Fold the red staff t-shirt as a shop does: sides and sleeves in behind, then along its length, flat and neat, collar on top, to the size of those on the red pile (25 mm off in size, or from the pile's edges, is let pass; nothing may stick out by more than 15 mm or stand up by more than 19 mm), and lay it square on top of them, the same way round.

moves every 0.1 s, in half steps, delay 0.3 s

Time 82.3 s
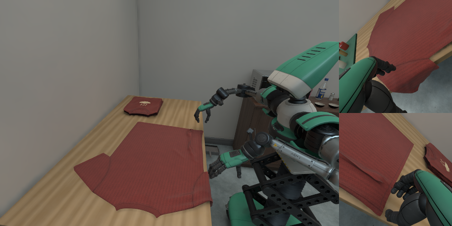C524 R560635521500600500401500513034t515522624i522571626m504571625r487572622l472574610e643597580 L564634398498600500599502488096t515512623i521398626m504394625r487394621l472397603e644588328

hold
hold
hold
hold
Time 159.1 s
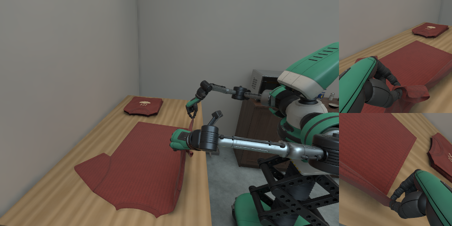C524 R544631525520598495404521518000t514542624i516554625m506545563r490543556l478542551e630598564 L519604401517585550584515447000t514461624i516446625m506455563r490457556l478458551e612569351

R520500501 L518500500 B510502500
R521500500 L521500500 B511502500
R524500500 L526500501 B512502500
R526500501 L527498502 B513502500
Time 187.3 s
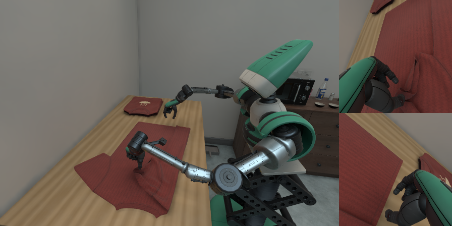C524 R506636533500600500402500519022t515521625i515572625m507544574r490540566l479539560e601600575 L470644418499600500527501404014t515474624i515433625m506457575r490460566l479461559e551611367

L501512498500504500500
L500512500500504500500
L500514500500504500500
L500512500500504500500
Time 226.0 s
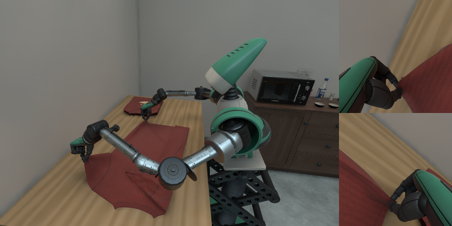C524 R464647542497600501402497519000t515540623i516555624m507545563r490543556l478542551e564606579 L410635414484597484579503439000t516460622i516445624m506455562r490457556l478458551e507609370

R510492498 L533468492506486500500
R510492498500500503500 L536468492506486500500
R510494498500500503500 L536470492504484501500
R511494499502500504500 L538470490504484501500
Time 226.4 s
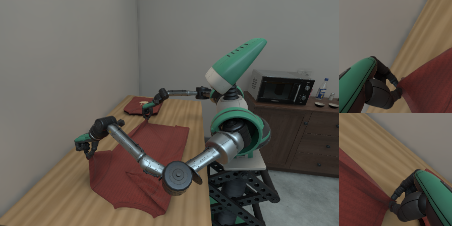C524 R466645542494600501402494519000t515540623i516555624m507545563r490543556l478542551e566606580 L416629413484598486585507447000t516460622i516445624m506455562r490457556l478458551e511609364

R513494498502500504500 L539472492504486501500
R513494498500500503500 L540472490506486500500e518486473
R511494496500500503500 L540474490506486500500
R513494498500500503500 L540476490503486500500
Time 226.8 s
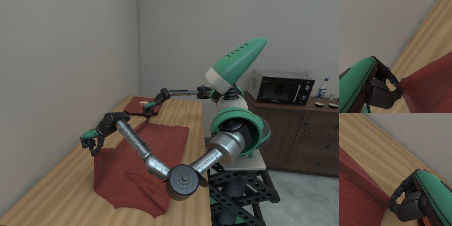C524 R468644542492600502402492519000t515540623i516555624m507545563r490543556l478542551e568605581 L424622411484598488590510457000t515460622i516445624m506455562r490457556l478458551e514608359

R513496498500498503500 L539478492503486500500
R511496499500498503500 L540480490503486500500
R510496498500500503500 L540482490504488501500
R510494498500500503500 L539484492504488501500
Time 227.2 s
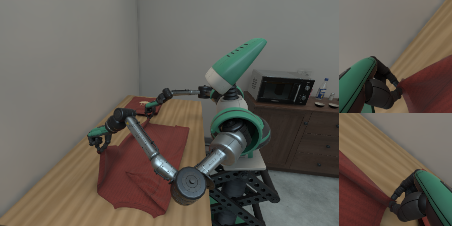C524 R470642541490599502402490519000t515540623i516555624m507545563r490543556l478542551e570604582 L432617409484598490594512467000t515460622i516445624m506455562r490457556l478458551e519606353

R510496498500500503500 L536486492503490500500
R510496498500500503500 L533490492503490500500
R508498499 L531490492503492500500
R507498498502500501500 L527492494501492498500
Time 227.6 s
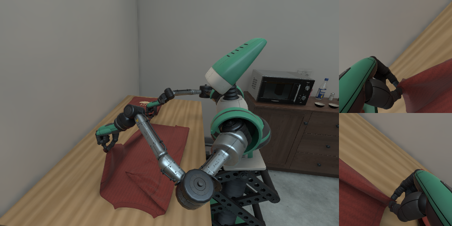C524 R472642541488599502403487519000t515540623i516555624m507545563r490543556l478542551e573603583 L440614408484598491596514476000t515460622i516445624m506455562r490457556l478458551e523604349

L517496496
hold
hold
hold
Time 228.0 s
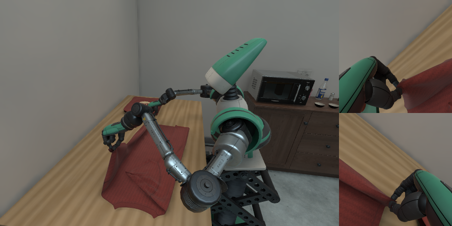C524 R473641540486599503403486519000t515540623i516555624m507545563r490543556l478542551e575603583 L446612407484598492597514482000t515460622i516445624m506455562r490457556l478458551e526602346

hold
hold
hold
hold
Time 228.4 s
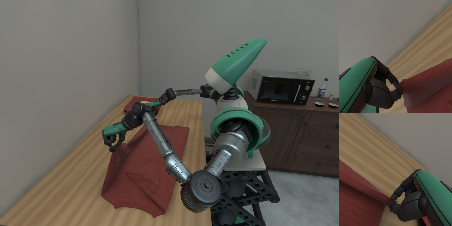C524 R473641540486599503403486519000t515540623i516555624m507545563r490543556l478542551e575603583 L446612407485598492597513482000t515460622i516445624m506455562r490457556l478458551e526602346

hold
L501498498502500501500
hold
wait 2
R502500501
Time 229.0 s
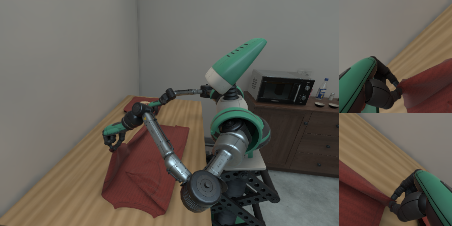C524 R473641540486599503403486519000t515540623i516555624m507545563r490543556l478542551e575603583 L446612407485598492597514482000t515460622i516445624m506455562r490457556l478458551e527602346

hold
hold
hold
hold
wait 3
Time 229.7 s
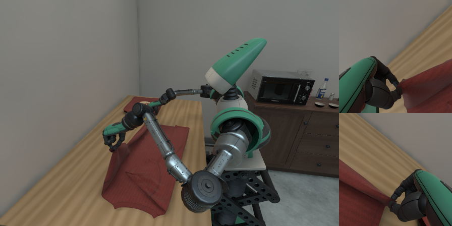C524 R474641540486599503403486519000t515540623i516555624m507545563r490543556l478542551e575603583 L446612406484598492597514482000t515460622i516445624m506455562r490457556l478458551e527602345

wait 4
R497498500 L499500502 B499500500
R494498500 L496498502 B497500500
R492498501 L492498503 B496500500
R490498502 L490498502 B494500500
R486500504 L487500502 B493500500
R483500504 L485498502 B491500500
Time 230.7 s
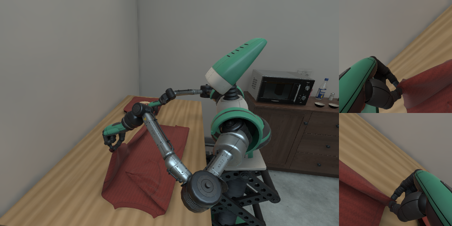C524 R473641540486599503403486519000t515540623i516555624m507545563r490543556l478542551e575603583 L446612406484598492597514482000t515460622i516445624m506455562r490457556l478458551e527602346

R483498504 L482496503 B490500500
R480498504 L479498506 B488500500
R478498504 L478500504 B488500500
R475498505 L476500506 B487500500
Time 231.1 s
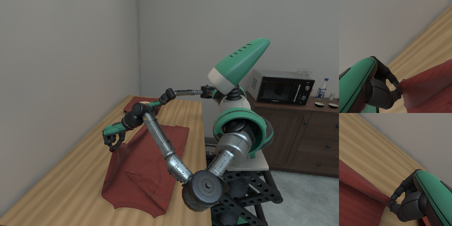C524 R473641540487599503403486518000t515540623i516555624m507545563r490543556l478542551e575604582 L446612406484598492597514482000t515460622i516445624m506455562r490457556l478458551e528603347

R472498505 L472498505 B485500499
R472498505e480500493 L471498506 B484500499
R472498508 L471498506 B484500500
R471498506500500503500 L469498508 B483500500
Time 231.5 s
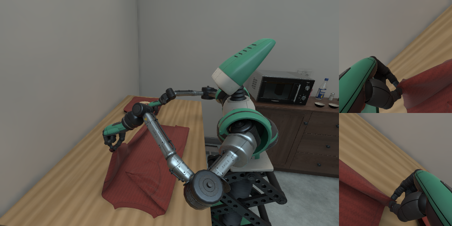C524 R473641541487599503403486519000t515540623i516555624m507545563r490543556l478542551e577605580 L446612406485599492597514482000t515460622i516445624m506455562r490457556l478458551e529604349

R466502505 L467500508 B482500500
R466498505 L468498506 B482500500
R468496506t501508498 L468496506 B483500500
R468498506 L468500506 B483500500
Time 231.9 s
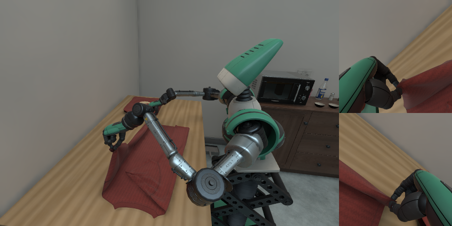C524 R474642541486599503403486519000t515540623i516555624m507545563r490543556l478542551e579606577 L446612407485599492597513481000t515460622i516445624m506455562r490457556l478458551e531605352

R468500506 L468500506 B483500500
R468500506t501508497i502490497 L468498506 B482500500
R468498506 L469496508 B483500499
R471498506 L471498506 B483500500
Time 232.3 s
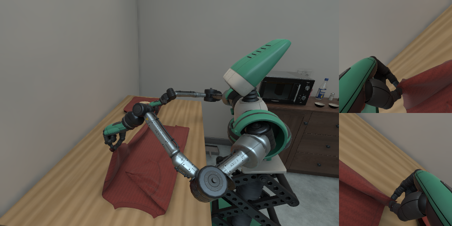C524 R474641540486599503403486519000t515540623i516556624m507545563r490543556l478542551e581607573 L446612407485599492597513482000t515460622i516445624m506455562r490457556l478458551e534605355

R471498506t501509497 L471500506 B484500500
R472498505i501490496 L472502505 B485500500
R475496505 L475496505 B486500499
R476500506 L476498506 B487500500
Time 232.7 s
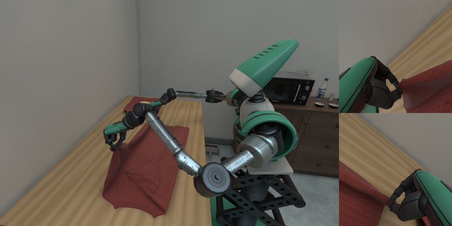C524 R475642541486599503403486519000t515540623i517555625m507545563r490543556l478542551e583608569 L447612407485599492597514482000t515460622i516445624m506455562r490457556l478458551e537605359

R479500506 L479498506 B488500500
R480498504 L480498504 B490500500
R482498503 L483500504 B491500500
R486498501e488492495 L487500502 B493500500
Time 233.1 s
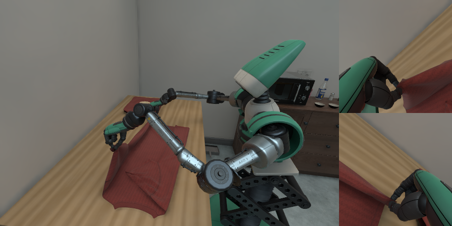C524 R475641541486599503403486519000t515540623i516555625m507545563r490543556l478542551e585608565 L447612407485599492597514482000t515460622i516445624m506455562r490457556l478458551e540604362

R490500502 L489500501e497492503 B494500500
R492498503 L490498502 B495500500
hold
hold
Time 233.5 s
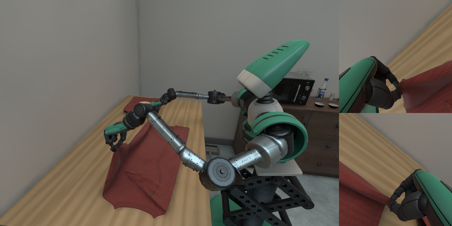C524 R475641540486599503403485519000t515540623i516555625m507545563r490543556l478542551e586608562 L447612407485599492597514482000t515460622i516445624m506455562r490457556l478458551e543603364

hold
hold
R500500500
hold
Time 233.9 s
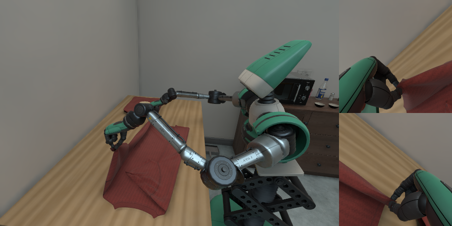C524 R475641541486599503403485519000t515540623i516555625m507545563r490543556l478542551e586607562 L447612407484598492597514482000t515460622i516445624m506455562r490457556l478458551e543602364

hold
hold
hold
hold
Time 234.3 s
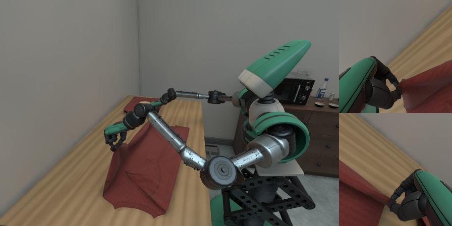C524 R475641541486599503403485519000t515540623i516555625m507545563r490543556l478542551e586607562 L447612407484598492597514482000t515460622i516445624m506455562r490457556l478458551e543602364

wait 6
R503500500500500503500 L510500498500498503500
R507500498502500504500 L521502494502496504500
R510500498500500506500 L528504492500494506500
R510498498500500506500 L531502492500494506500
R510502498502500507500 L535506493500494506500
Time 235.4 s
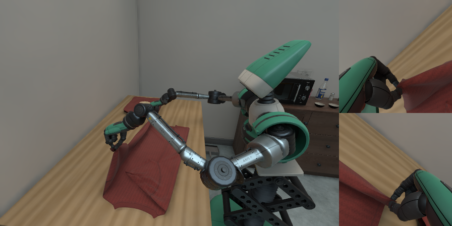C524 R475641541485599503403485519000t515540623i516555625m507545563r490543556l478542551e586607562 L448612407484598492597514482000t515460622i516445624m506455562r490457556l478458551e544602364

R511502496502500507500 L536508492502492507500
R513502498502500507500 L538510490501492508500
R513500498501500508500 L538512490501492508500
R513504498501500508500 L539514492501490508500
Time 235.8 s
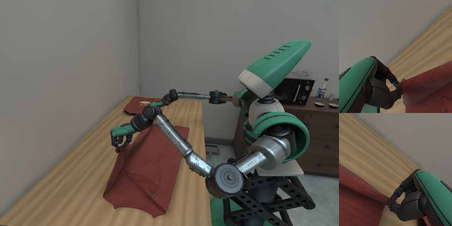C524 R477642540481598504404481519000t515540623i516555625m507545563r490543556l478542551e589608563 L454613405480598492597519486000t515460622i516445624m506455562r490457556l478458551e548605358

R511506499502500510500 L539516492502490507500
R511506496502500510500 L540518490501490508500
R513506498502500510500 L540522490501490508500
R513504498502500510500 L542524492502490510500
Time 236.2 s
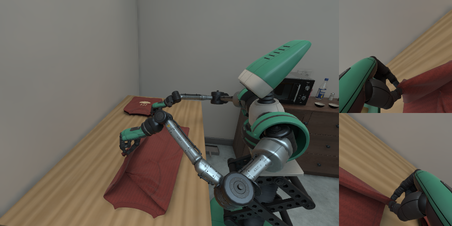C524 R479642540475597505405475519000t515540623i516555625m507545563r490543556l478542551e593609566 L461615404474596491596525492000t515460622i516445624m506455562r490457556l478458551e554608351

R513506498502500510500 L539524492502490510500
R511506496502500510500 L538526490502490510500
R511506496502500510500 L536528492502488510500
R510506498502500510500 L536530492502488510500
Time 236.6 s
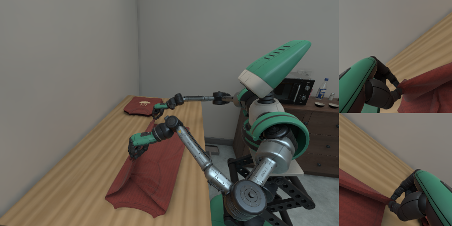C524 R481643539469595506407468518000t515540623i516555625m507545563r490543556l478542551e597610567 L469619402468594490595532499000t515460622i516445624m506455562r490457556l478458551e560609344

R511508499502500510500 L535532493501490508500e526494480
R510508498502500510500 L531532492499490510500
R510508498502500510500 L529532494501488511500
R510508498501500511500 L529536494502488510500
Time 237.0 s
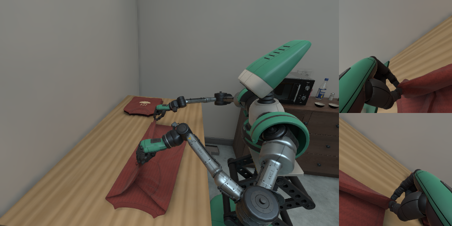C524 R483644539462592508409462518000t515540623i516555625m507545563r490543556l478542551e600612569 L477625400462592489592539507000t515460622i516445624m506455562r490457556l478458551e567610339

R508510499501500511500 L527536494501490508500
R507510498502500510500 L522534496501490508500
R505508497502500510500 L520534496502490510500
R507508498502500510500 L517536496502490510500
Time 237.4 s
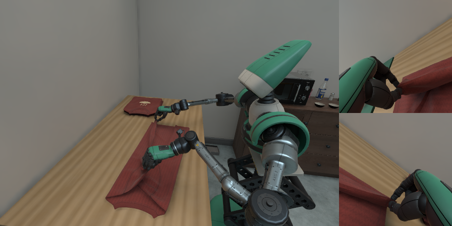C524 R485646538456589509412455517000t515540623i516555625m507545563r490543556l478542551e604613569 L483632399456589486588546514000t515460622i516445624m506455562r490457556l478458551e571610336

R507508498502500510500 L515534495501490508500
R504508498502500507500 L513532498499492507500
R503508500502500507500 L511530499499492507500
R503506500502500507500 L510530498499492507500
